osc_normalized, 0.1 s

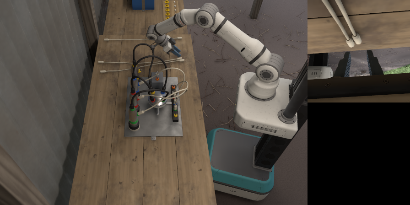R 555 -209 904, -68 -22 -70, 31 -95 0, 32. Base. Camera 332 1122 2057, 18 -61 -77, -96 -28 0

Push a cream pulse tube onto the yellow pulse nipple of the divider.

[0.000, 0.000, 0.000, 0.000, 0.000, 0.000, 0.42, 0.000, 0.000, 0.000]
